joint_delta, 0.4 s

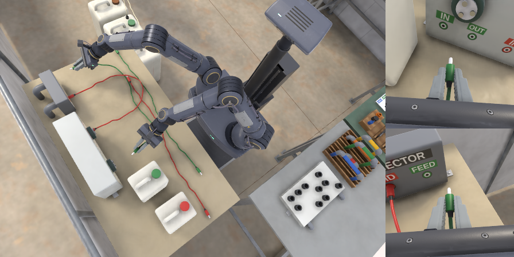R joints 17 43 -46 79 96 33 79, 577 -618 107, 75 -23 -62, -30 -95 0, 13. L joints -64 60 -31 96 107 -27 125, 550 -82 107, 77 8 -64, 21 -97 14, 13. Torso joints 523. Base. Camera 650 204 1238, -31 -19 -93, -80 58 15

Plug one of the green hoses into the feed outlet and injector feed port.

R562573535392462616469487 L572578467397399650519487 B500500500
